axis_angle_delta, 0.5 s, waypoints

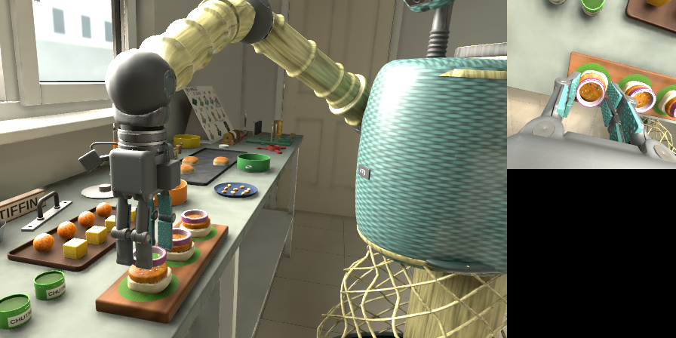R 703 343 84, 0 0 -100, -40 -91 0, 48. Camera 640 855 331, -17 -95 -24, -99 16 5

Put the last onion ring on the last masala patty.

position: 0.1 -0.1 -1.4; rotation: -0.58 -0.81 0.04 0.1; gripper: 4.5
